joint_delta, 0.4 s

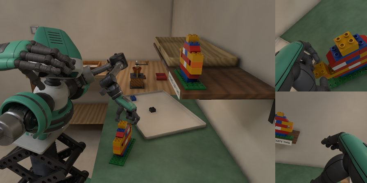R joints 13 92 73 92 105 -82 23, 404 -441 464, 58 42 -70, 80 -12 59, 96, tips 15 -12 123, 21 106 124, 4 106 125, -13 107 122, -28 104 102. L joints 129 30 -94 119 74 -76 93, 476 -39 95, -1 -17 -99, -100 6 0, 24, tips 16 -19 106, 16 -74 108, 6 -44 68, -10 -42 60, -22 -40 55. Torso joints 135. Base. Camera 683 -865 621, -17 91 -39, 98 19 1

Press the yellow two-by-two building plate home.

R500500500500500501499500i500500500m500500500r500500500 L502507507539498485530501t500500500i500499500m500500506r500501504l501500503 B500500500
